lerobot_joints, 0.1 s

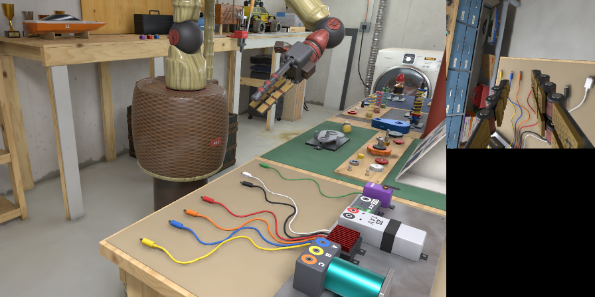R joints 1 2 62 66 -53 77 16, 544 -223 222, -22 -78 -59, -27 63 -73, 32. Torso joints 270. Base. Camera 1047 -957 418, -60 72 -35, 75 65 4
{"j1.pos": 0.9, "j2.pos": 2.2, "j3.pos": 61.5, "j4.pos": 66.5, "j5.pos": -53.0, "j6.pos": 77.0, "j7.pos": 15.6, "grip.pos": 24, "t1.pos": 269.9, "forward.pos": 0.0, "left.pos": 0.0, "turn_left.pos": 0.0}

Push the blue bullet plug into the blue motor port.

{"j1.pos": 7.0, "j2.pos": 6.4, "j3.pos": 60.1, "j4.pos": 59.4, "j5.pos": -46.2, "j6.pos": 76.6, "j7.pos": 29.6, "grip.pos": 20, "t1.pos": 269.9, "forward.pos": 0.0, "left.pos": 0.0, "turn_left.pos": 0.0}
